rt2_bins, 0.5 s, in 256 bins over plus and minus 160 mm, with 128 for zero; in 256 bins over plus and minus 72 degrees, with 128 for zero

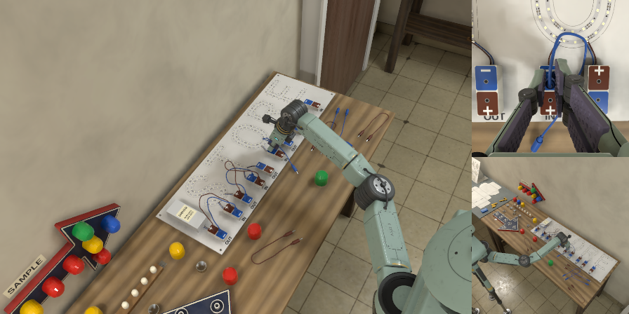R 834 -416 859, 36 -2 -93, 0 -100 2, 11. Base. Camera 296 473 2102, 40 -49 -78, -83 -54 -8

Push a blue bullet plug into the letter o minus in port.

0 127 128 142 128 128 128 243 128 128 128
